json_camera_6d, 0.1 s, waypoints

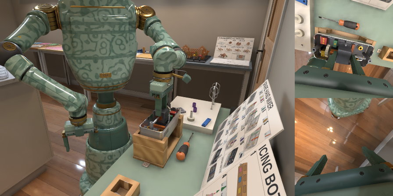R -282 209 822, 0 92 39, 96 -11 27, 110. L 53 46 717, -1 92 39, -45 34 -82, 42. Base. Camera 1283, 0 -92 -38
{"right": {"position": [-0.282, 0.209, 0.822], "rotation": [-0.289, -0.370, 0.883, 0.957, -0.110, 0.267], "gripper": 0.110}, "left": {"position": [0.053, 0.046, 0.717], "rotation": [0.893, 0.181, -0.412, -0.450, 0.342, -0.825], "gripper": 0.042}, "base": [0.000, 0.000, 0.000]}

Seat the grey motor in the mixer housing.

{"right": {"position": [-0.282, 0.209, 0.822], "rotation": [-0.289, -0.369, 0.883, 0.957, -0.110, 0.267], "gripper": 0.110}, "left": {"position": [0.053, 0.053, 0.720], "rotation": [0.893, 0.181, -0.412, -0.450, 0.343, -0.825], "gripper": 0.029}, "base": [0.000, 0.000, 0.000]}
